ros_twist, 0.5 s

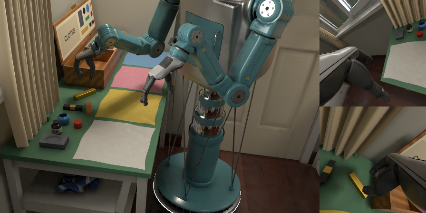R 451 -345 834, 0 0 -100, 44 -90 0, 40, tips 15 19 124, 21 74 125, 4 75 125. L 431 116 949, 0 0 -100, -100 0 0, 96, tips 15 12 123, 21 -106 124, 4 -106 125. Base. Camera 1072 846 1493, -57 -64 -52, -77 63 7

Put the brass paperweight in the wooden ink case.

right_twist: {linear: {x: 0.003, y: -0.024, z: -0.094}, angular: {x: -0.01, y: 0.00, z: -0.49}}
right_gripper: {position: 0.040}
right_thumb: {thumb_x: 0.000, thumb_y: 0.000, thumb_z: 0.000}
right_index: {index_x: 0.000, index_y: 0.000, index_z: 0.000}
right_middle: {middle_x: 0.000, middle_y: 0.000, middle_z: 0.000}
left_twist: {linear: {x: 0.000, y: 0.000, z: 0.000}, angular: {x: 0.00, y: 0.00, z: 0.00}}
left_gripper: {position: 0.096}
left_thumb: {thumb_x: 0.000, thumb_y: 0.000, thumb_z: 0.000}
left_index: {index_x: 0.000, index_y: 0.000, index_z: 0.000}
left_middle: {middle_x: 0.000, middle_y: 0.000, middle_z: 0.000}
cmd_vel: {linear: {x: 0.000, y: 0.000}, angular: {z: 0.000}}
